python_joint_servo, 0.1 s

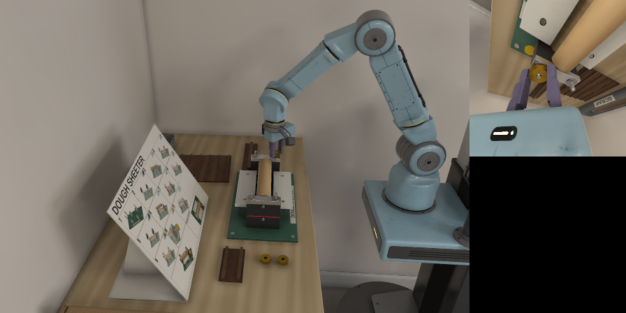R joints -7 24 -15 113 -5 52 19, 503 -35 127, -1 1 -100, 72 69 0, 27. Torso joints 517. Base. Camera 521 1126 783, 8 -86 -50, -100 -9 -1
arm.servo_j([-0.116, 0.414, -0.255, 1.978, -0.080, 0.904, 0.337])
arm.gripper.move(0.027)
torso.move(0.517)
base.move(0.000, 0.000, 0.000)

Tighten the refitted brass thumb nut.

arm.servo_j([-0.209, 0.437, -0.396, 1.961, -0.011, 0.926, 0.766])
arm.gripper.move(0.019)
